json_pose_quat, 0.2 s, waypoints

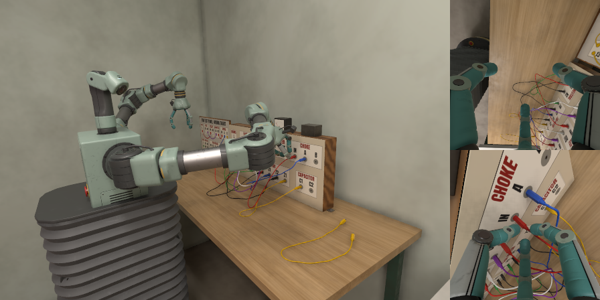R 676 -200 1050, 64 -1 -77, -76 3 -64, 20, tips 0 -17 147, 16 9 147, -16 9 147. L 445 342 1150, 5 4 -100, 74 67 7, 94, tips 0 55 146, 48 -28 147, -48 -27 147. Base. Camera -69 -943 1330, 50 83 -24, 85 -52 -6
{"right": {"position": [0.676, -0.200, 1.050], "rotation": [0.242, -0.653, 0.675, -0.243], "gripper": 0.020, "thumb": [0.000, -0.017, 0.147], "index": [0.016, 0.009, 0.147], "middle": [-0.016, 0.009, 0.147]}, "left": {"position": [0.445, 0.342, 1.150], "rotation": [0.015, 0.406, 0.913, 0.029], "gripper": 0.094, "thumb": [0.000, 0.055, 0.146], "index": [0.048, -0.028, 0.147], "middle": [-0.048, -0.027, 0.147]}, "base": [0.000, 0.000, 0.000]}

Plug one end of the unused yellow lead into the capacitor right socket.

{"right": {"position": [0.634, -0.200, 1.068], "rotation": [0.241, -0.654, 0.675, -0.242], "gripper": 0.019, "thumb": [0.000, -0.018, 0.147], "index": [0.015, 0.009, 0.147], "middle": [-0.015, 0.009, 0.147]}, "left": {"position": [0.446, 0.342, 1.150], "thumb": [0.000, 0.054, 0.146], "index": [0.048, -0.027, 0.146]}}
